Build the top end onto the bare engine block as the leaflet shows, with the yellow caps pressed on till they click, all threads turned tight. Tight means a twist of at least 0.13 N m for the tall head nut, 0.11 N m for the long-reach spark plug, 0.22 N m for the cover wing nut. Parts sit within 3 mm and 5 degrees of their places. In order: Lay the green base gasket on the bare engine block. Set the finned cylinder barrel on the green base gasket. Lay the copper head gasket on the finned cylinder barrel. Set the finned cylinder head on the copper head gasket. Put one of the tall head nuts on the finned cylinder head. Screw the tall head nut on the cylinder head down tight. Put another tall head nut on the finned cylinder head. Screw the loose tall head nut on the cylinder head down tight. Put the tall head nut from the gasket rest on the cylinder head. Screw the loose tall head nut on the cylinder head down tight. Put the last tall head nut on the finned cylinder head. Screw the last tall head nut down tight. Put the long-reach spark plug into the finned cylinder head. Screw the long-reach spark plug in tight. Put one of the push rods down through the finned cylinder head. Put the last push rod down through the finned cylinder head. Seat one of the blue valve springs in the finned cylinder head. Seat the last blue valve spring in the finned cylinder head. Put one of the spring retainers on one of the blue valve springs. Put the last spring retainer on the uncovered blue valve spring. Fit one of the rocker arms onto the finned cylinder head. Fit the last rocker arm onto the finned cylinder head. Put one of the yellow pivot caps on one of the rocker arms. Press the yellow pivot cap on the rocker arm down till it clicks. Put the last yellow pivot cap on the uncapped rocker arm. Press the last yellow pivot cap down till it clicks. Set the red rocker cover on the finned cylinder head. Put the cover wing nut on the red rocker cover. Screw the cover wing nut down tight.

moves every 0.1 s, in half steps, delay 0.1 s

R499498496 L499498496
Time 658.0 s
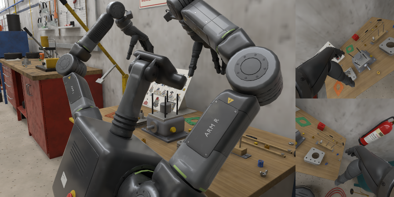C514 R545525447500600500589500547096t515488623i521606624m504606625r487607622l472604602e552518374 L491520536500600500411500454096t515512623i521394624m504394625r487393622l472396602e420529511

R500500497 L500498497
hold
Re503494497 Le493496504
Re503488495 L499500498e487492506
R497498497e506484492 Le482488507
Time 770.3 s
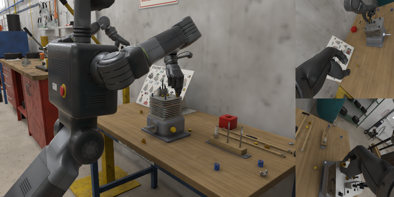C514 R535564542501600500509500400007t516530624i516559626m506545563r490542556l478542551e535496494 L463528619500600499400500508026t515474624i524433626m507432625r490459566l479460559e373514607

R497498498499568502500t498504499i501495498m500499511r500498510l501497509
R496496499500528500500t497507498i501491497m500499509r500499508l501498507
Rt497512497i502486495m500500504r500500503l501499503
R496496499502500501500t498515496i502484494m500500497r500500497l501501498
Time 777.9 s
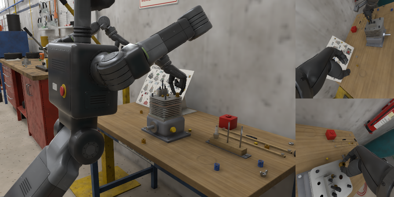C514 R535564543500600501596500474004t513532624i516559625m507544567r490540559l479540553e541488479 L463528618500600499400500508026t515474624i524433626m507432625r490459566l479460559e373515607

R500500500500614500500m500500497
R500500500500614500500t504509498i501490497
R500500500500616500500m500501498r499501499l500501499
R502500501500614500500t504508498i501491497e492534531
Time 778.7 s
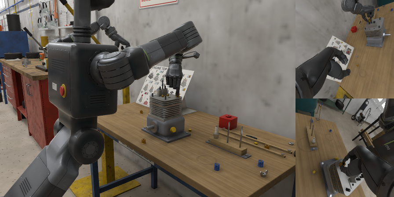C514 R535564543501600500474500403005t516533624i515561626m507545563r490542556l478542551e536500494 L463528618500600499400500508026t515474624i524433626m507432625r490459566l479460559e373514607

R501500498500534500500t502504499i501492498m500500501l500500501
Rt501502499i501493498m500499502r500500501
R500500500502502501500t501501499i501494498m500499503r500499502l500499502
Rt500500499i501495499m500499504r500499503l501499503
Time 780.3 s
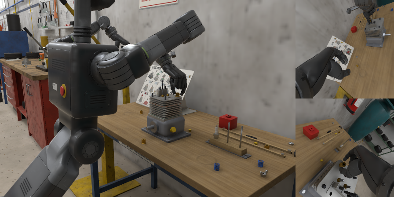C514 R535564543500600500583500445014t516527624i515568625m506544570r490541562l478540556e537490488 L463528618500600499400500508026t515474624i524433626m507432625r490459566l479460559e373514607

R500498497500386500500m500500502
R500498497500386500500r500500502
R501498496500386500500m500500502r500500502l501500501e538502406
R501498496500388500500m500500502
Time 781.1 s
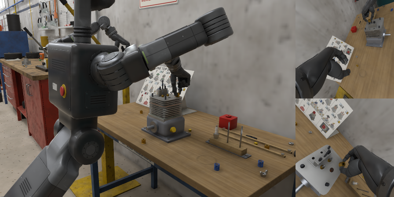C514 R535563543500600500553500585009t516530624i515564625m506544574r490540566l478539559e551492453 L463528618500600499400500508026t515474624i524433626m507432625r490459566l479460559e373515607

R501500498500498500500t500501500e492484504
R498502499500550500500t500507498i501492498m500500498r500501498l501501499e487478538
R500500497502586501500t501513496i502487495m500500497r500500497l501501497
R500500497502604501500t502515495i503485494m500500497e469470589
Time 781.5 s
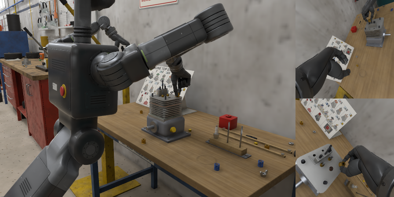C514 R535564543500600500559500581005t514532624i516561625m506544573r490540565l479539559e550489452 L463528618500600499400500508026t515474624i524433626m507432625r490459566l479460559e373515607

R501498498500612500500t503516495m500500497r500500497l501500497
R500498497498614499500i502486495m500500497r500500497
R498498499498614499500m500500497r500500497l500500498
R500498500500614500500t504516495m500500497r500500497l500500498e458504593
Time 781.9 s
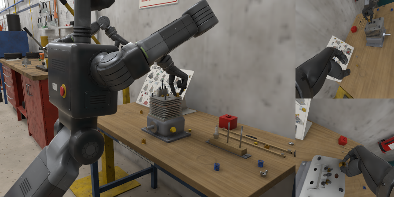C514 R535564543499600500598500517004t514533624i516560625m506544569r491540562l479540555e543485470 L463528618500600499400500508026t515474624i524433626m507432625r490459566l479460559e373515607

R500498500500614500500
R500498500500614500500t505516495m500500497r500500497l500501498
R500498500498614499500
R500498500500614500500m500500497r499501498l500501498
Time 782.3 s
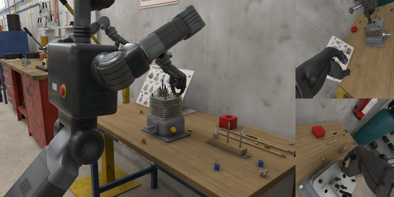C514 R535564543500600501582501443004t513533624i516560625m507544566r491540558l479540553e536487486 L463528618500600499400500508026t515474624i524433626m507432625r490459566l479460559e373515607

R500498500500614500500
R500498500500614500500e492536534
R500498500500614500500t506515495m500501499r500502499l500501499
R502498501500614500500
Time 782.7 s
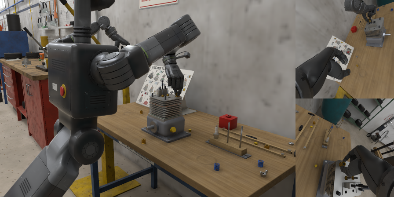C514 R534564543501600500517500401004t514534624i516561625m507544564r490541557l478541551e534494494 L463528618500600499400500508026t515474624i524433626m507432625r490459566l479460559e373515607

R503498500502602501500
R503498500502568501500
Rt504513496r500501499
hold
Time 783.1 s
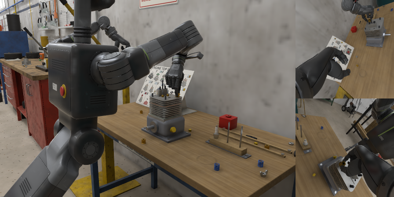C514 R534564543501600500461500408004t515534623i515561625m507545563r490542556l478542551e536499494 L463528618500600499400500508026t515474624i524433626m507432625r490459566l479460559e373515607

hold
Rt502509497i502489496
R503496500500494500500t500503499i500497499
R501496498500460500500t500499500i500501500e483484512
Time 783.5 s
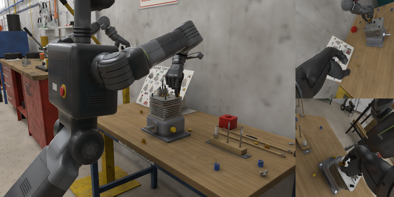C514 R534564543501600500460500408004t516534623i515562625m507545563r490543556l478542551e536499494 L463528618500600499400500508026t515474624i524433626m507432625r490459566l479460559e373515607

R501496498500422500500t500498500i500501500
R500496497500400500500t500497500i500501500
R498496496499394502500t500497500i500501500
R501496496500394500500i500501499
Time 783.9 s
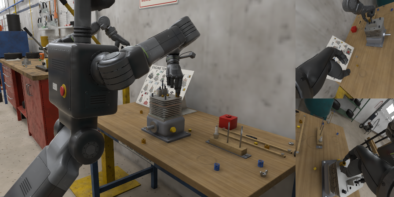C514 R535564543501600500513500401008t515532624i515565626m507545563r490543556l478542551e534495495 L463528619500600499400500508026t515474624i524433626m507432625r490459566l479460559e373515607

R501498496500394500500
R499498494500396500500t500498500i500501500m500499503r500499502l500499502
R498498496500398500500t500497501m500499506r500499504l500499503e511466458
R500498497500396500500r500498507l501498506
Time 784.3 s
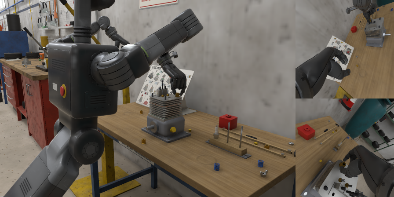C514 R535564543500600500577500437010t515530624i515566625m507544565r490542557l478541552e535489489 L463528618500600499400500508026t515474624i524433626m507432625r490459566l479460559e373515607

R500498497500396500500t500501501i500499501m499500509r500498509l501498507
R500498497500394500500t500505500i500496500
R501498496500402500500i500495500
R501500496500436500500i500496499m500500501
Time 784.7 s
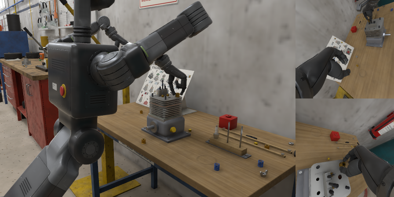C514 R535564543500600500600500505008t515531625i515564626m506544574r490540566l479539559e540485477 L463528618500600499400500508026t515474624i524433626m507432625r490459566l479460559e373514607

R500500497500482500500t500507498i501493498m500500498r500500498l500500499
R500500500500544500500t501513496i502488496m500500497r500500497l500500497e481496538
R500500500500590500500t501516495i502486495m500500497l501500497
R500498500500614500500m500500497r500500497
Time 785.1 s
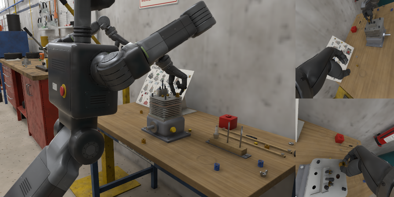C514 R535564543500600500600500504004t514533624i516560625m506544572r490540564l479539557e542485473 L463528618500600499400500508026t515474624i524433626m507432625r490459566l479460559e373515607

R500498500500618500500t503516495i502486495m500500497r500500497l501501498
R501498498500620500500t505516495m500500497l500500498e470526567
R500500497500620500500m500500497r500500497l500500498
R498498499500620500500m500500497r500500497l500500498
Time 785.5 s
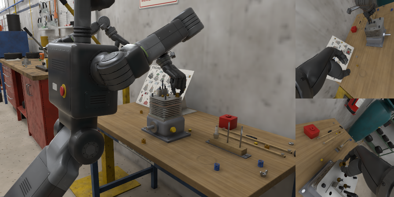C514 R535564543500600500572500430004t513533624i516560625m506544569r491540561l479539555e535489488 L463528618500600499400500508026t515474624i524433626m507432625r490459566l479460559e373515607

R500498500500622500500
R500500500500620500500t505515495m500500497r500501498l500501498
R501500498500620500500
R501498498500620500500m500500497r499501498e515524496
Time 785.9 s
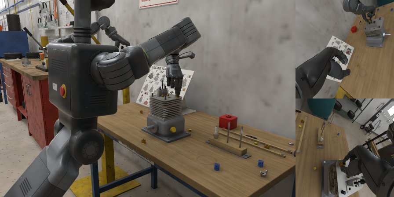C514 R535564543500600500497500400003t514534624i516561625m506544565r491540558l479540552e534496495 L463528618500600499400500508026t515474624i524433626m507432625r490459566l479460559e373515607

R501498498500614500500
R501498498500574500500m500501498r499501499l500501499
hold
R501498498
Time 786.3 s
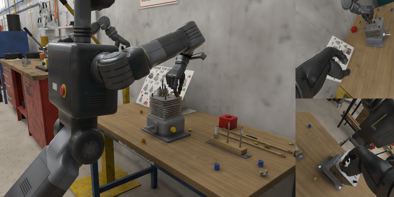C514 R535564543500600499439500421004t515534624i515561625m506545563r490541557l478541551e538500492 L463528618500600499400500508026t515474624i524433626m507432625r490459566l479460559e373514607

R501498498502502501500r500502499l500501500
hold
R501498498t501507498i501492498r500501500
R501496498t499500500i500499500r500499500l500499500
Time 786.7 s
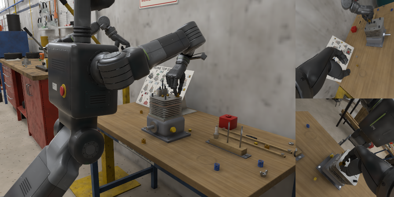C514 R535564543500600500438500422004t516535624i515561625m506545562r490543556l478542551e538500492 L463528618500600499400500508026t515474624i524433626m507432625r490459566l479460559e373514607

R501496498501476498500t500499500i500501500
R500496497501434498500t500498500i500501500r500499500
R498498496500400500500t500498500i500501500
R497498498500388500500t500497500i500501499e475474516
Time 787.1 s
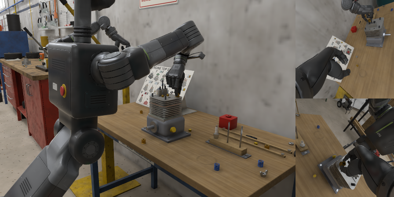C514 R535564543500600500462501407007t515533624i515564626m506545562r490542556l478541551e537499493 L463528618500600499400500508026t515474624i524433626m507432625r490459566l479460559e373514607

R500498497500386500500t500497500i500502499
R501496496498386499500
R499496494498386499500t500498500i500501500m500499502r500500502l501500501
R498498496500388500500t500498500m500499506l501498503
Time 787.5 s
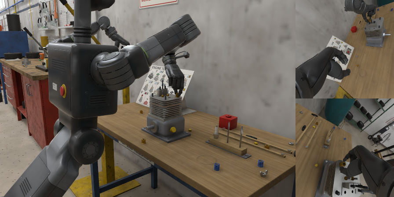C514 R535564543500600500540500409011t515530624i515566625m506545562r490542556l478541551e534494494 L463528619500600499400500508026t515474624i524433626m507432625r490459566l479460559e373515607

R500498497500388500500t500498500r500499505l501499505e512464457
R500498497500388500500m500500504l500499503
R501498496500388500500m500500502l500500502
R501500496500388500500m500500502r500500502l500500502
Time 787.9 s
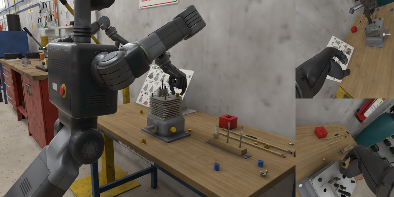C514 R535564543500600500597500475013t515528624i515567625m506544568r490541561l478540555e538486482 L463528618500600499400500508026t515474624i524433626m507432625r490459566l479460559e373514607

R502498497500388500500m500500502r500500502e536492415
R500498497500388500500m500500502r500500502
R500498497500386500500t500504500i500497500m500500505r500500503l501499503
R501498498502388501500e537522398
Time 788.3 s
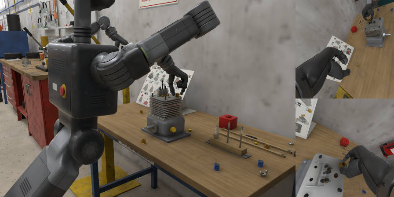C514 R535564543500600500590500543013t515528624i515567625m506544570r490540564l478540557e544485468 L463528618500600499400500508026t515474624i524433626m507432625r490459566l479460559e373515607

R502498497502410501500r500500502
R502498497502454501500t500503500i500497500
R501502498500510500500
R500502500500564500500i500497500
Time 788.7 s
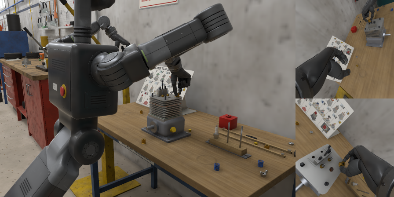C514 R535564542500600500559500581007t515532624i515563625m506544574r490540566l479539560e549489453 L463528618500600499400500508026t515474624i524433626m507432625r490459566l479460559e373515607

R500500500500598500500i500499500
R500498500500612500500t501508498i501494498m500500498r500500498l500501498e462478601
R498498499500616500500t502514496i502488496m500500497r500500497l501500497
R500498497501614498500t503517494i502486495m500500497l501500497
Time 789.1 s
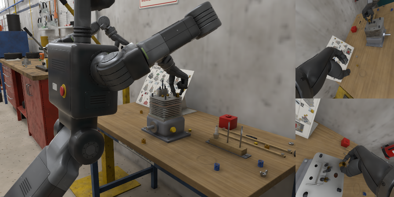C514 R535564543499600500596501528006t514532624i516561625m506544573r490540565l479539559e545486467 L463528619500600499400500508026t515474624i524433626m507432625r490459566l479460559e373515607

R501498498500614500500t504517494i502486495m500500497r500500497l501501497
R501498498498614499500t504516495m500500497r500500497l501500497e463516580
R501498498498614499500m500500497l500500498
R500496500500614500500m500500497r500500497l500500498
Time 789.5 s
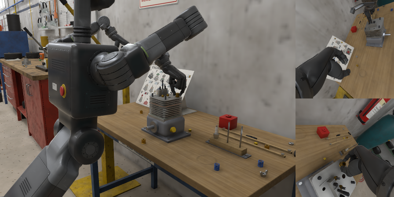C514 R535564543500600500588500452004t514533624i516561624m507544569r490540561l479539555e538488484 L463528618500600499400500508026t515474624i524433626m507432625r490459566l479460559e373515607

R500498500500614500500
R501498498500614500500m500500497r500501497l500501498
R501498498500616500500e496536529
R501498498500616500500m500500497l500501498
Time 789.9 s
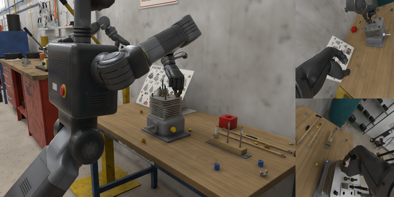C514 R535564543500600500528500404004t514534624i516561625m507544566r490541558l479540553e535494493 L463528618500600499400500508026t515474624i524433626m507432625r490459566l479460559e373515607

R500498500500612500500m500500497r499501498
R501498498502614501500
R501496498502590501500
R501496498499548502500m500501499r500502499l500501500
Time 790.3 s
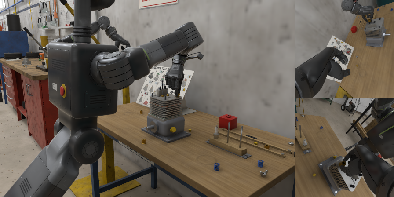C514 R535565543501600500453500412004t515534624i515562625m507544563r490542556l478541551e537500494 L463528618500600499400500508026t515474624i524433626m507432625r490459566l479460559e373514607

R501496498500516500500e500500503
hold
hold
Rt502510497i502488497
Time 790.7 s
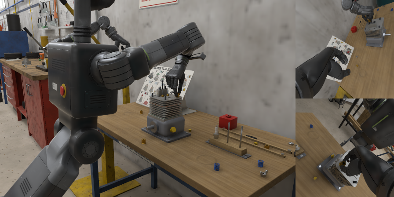C514 R535564543501600500442500418004t515535624i515562625m507545562r490543556l478542551e538501492 L463528619500600499400500508026t515474624i524433626m507432625r490459566l479460559e373514607

R501494498502494501500t500504499i500496499
R500494497502454501500t500499500i500501500
R500496497500410500500
R498496496498386499500t500498500i500501500e474474518
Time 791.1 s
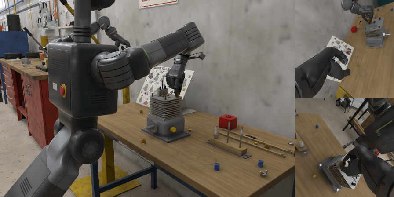C514 R535564543500600500460500408006t515534624i515564625m507545562r490543556l478542551e538500493 L463528618500600499400500508026t515474624i524433626m507432625r490459566l479460559e373514607

R497498498500380500500t500497500i500502500
R498498496500378500500
R501498496500380500500t500498500e498458476
R501496496500380500500t500497500m500499502r500499502l500499501
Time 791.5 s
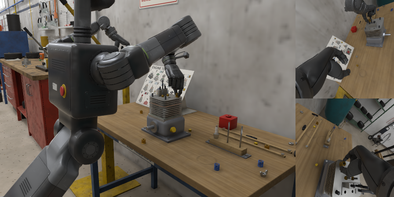C514 R535564543500600500542500409010t515531624i515566625m507545562r490543556l478542551e535495494 L463528619500600499400500508026t515474624i524433626m507432625r490459566l479460559e373515607

R501498496500382500500t500497500m500498507r500498504l501498503
R500498497500380500500m500499509r500496505l501498506
R501498496500382500500t500498500i500501500m499500508r500498506l500500504
R501498496500380500500r500500504l500500502e535484416
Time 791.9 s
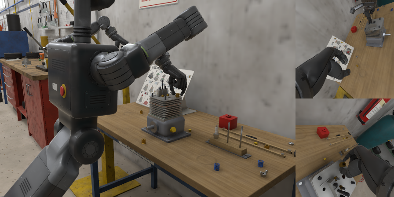C514 R535564543500600500598500481012t515528624i515566625m507543571r490540561l478540556e540487480 L463528618500600499400500508026t515474624i524433626m507432625r490459566l479460559e373514607

R500498497500380500500r500501503l500500502
R500498497500380500500m500500502r500500502
R501498496500382500500t500502500i500498500r500500503l501499503e541520391
R502500497502382501500t500504500i500496500
